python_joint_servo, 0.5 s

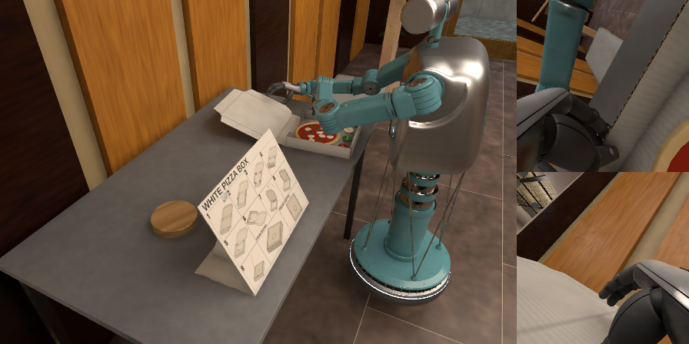R joints 52 12 -16 41 121 -43 -98, 719 -136 63, 55 60 -58, 48 34 81, 74, tips 14 1 124, 21 90 126, 4 90 125. L joints 73 5 -80 82 53 -51 -19, 517 -125 44, 38 0 -93, -2 100 0, 0, tips 17 -41 123, 23 -53 124, 5 -54 124. Torso joints 260. Base. Camera 86 1453 885, 34 -73 -59, -91 -40 -2
right.servo_j([0.909, 0.205, -0.272, 0.712, 2.110, -0.753, -1.717])
right.gripper.move(0.074)
right.move_thumb(0.014, 0.001, 0.124)
right.move_index(0.021, 0.090, 0.126)
right.move_middle(0.004, 0.090, 0.125)
left.servo_j([1.282, 0.091, -1.401, 1.433, 0.929, -0.898, -0.337])
left.gripper.move(0.000)
left.move_thumb(0.017, -0.041, 0.123)
left.move_index(0.023, -0.053, 0.124)
left.move_middle(0.005, -0.054, 0.124)
torso.move(0.260)
base.move(0.000, 0.000, 0.000)

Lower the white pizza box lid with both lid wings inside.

right.servo_j([0.913, 0.185, -0.152, 0.677, 2.192, -1.064, -2.050])
right.gripper.move(0.070)
right.move_thumb(0.017, 0.006, 0.124)
right.move_middle(0.004, 0.091, 0.126)
left.servo_j([1.282, 0.090, -1.402, 1.433, 0.930, -0.899, -0.338])
left.move_thumb(0.018, -0.064, 0.112)
left.move_index(0.019, -0.036, 0.116)
left.move_middle(0.004, -0.049, 0.122)
